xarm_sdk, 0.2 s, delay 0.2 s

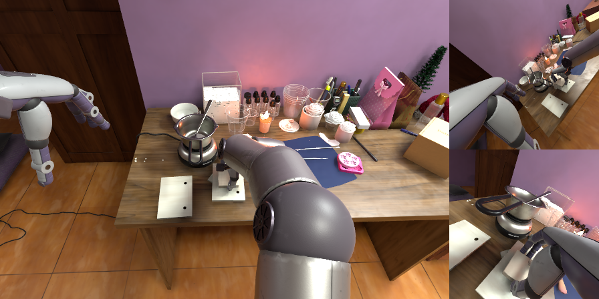R 687 -35 30, -6 17 -98, 91 41 2, 56, tips 16 14 137, 26 88 138, 5 86 138, -11 28 80. L 435 161 348, 0 0 -100, -100 0 0, 106, tips 17 12 136, 28 -115 137, 5 -116 138, -18 -116 134. Camera 215 -134 634, 68 16 -71, 25 -97 2
right.set_servo_cartesian([686.9, -35.0, 29.8, 179.0, -10.0, 114.7])
right.set_gripper_position(451)
right.move_thumb(16.1, 14.4, 136.7)
right.move_index(25.8, 88.0, 138.3)
right.move_middle(5.5, 85.7, 137.7)
right.move_ring(-10.9, 28.5, 79.9)
left.set_servo_cartesian([434.8, 161.1, 348.3, -180.0, 0.0, -90.1])
left.set_gripper_position(850)
left.move_thumb(16.5, 12.1, 135.8)
left.move_index(28.4, -114.9, 137.3)
left.move_middle(5.5, -115.6, 137.8)
left.move_ring(-17.6, -116.1, 133.8)

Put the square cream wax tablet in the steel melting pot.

right.set_servo_cartesian([686.9, -35.5, 34.8, 179.2, -10.1, 114.6])
right.set_gripper_position(333)
right.move_thumb(17.1, 25.8, 135.6)
right.move_index(24.9, 81.4, 137.9)
right.move_middle(5.5, 79.0, 136.5)
right.move_ring(-10.9, 27.4, 71.9)
left.set_servo_cartesian([439.8, 162.4, 345.8, -180.0, -0.8, -90.1])
